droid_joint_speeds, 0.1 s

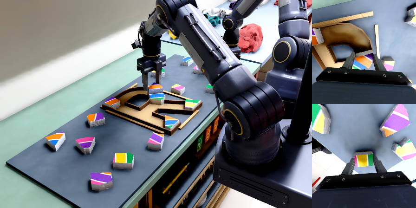R joints 34 24 3 115 -33 35 -57, 354 -395 43, 0 0 -100, 79 -61 0, 56. L joints -29 66 1 65 -21 61 26, 538 -72 67, 0 0 -100, -27 -96 0, 54. Torso joints 528. Base. Camera -104 866 675, 47 -71 -52, -83 -55 -1

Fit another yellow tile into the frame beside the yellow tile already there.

[0.00, 0.00, 0.00, 0.00, 0.00, 0.00, 0.00, 0.52, 0.03, 0.02, -0.01, 0.03, -0.01, -0.06, -0.01, 0.55, 0.000, 0.000, 0.000, 0.00]
